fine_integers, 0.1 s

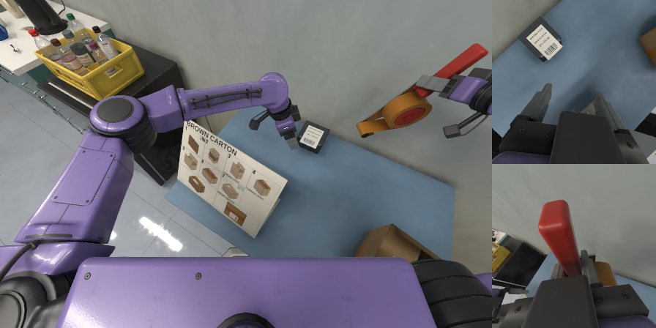R 556 -490 431, 89 19 -42, 7 -95 -29, 26. L 520 -156 254, 3 -44 -90, -100 -7 0, 80. Base. Head 0 60. Camera 120 0 757, 50 0 -87, 0 -100 0
55633,-49002,43121,-24235,1351,-15015,2636,51952,-15596,25438,20476,-19015,4664,7966,0,0,0,1,10497

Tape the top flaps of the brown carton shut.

55324,-49105,43298,-24201,1351,-15050,1190,51666,-15728,25518,20485,-19030,4688,7966,-1242,59,-1033,-2,10496
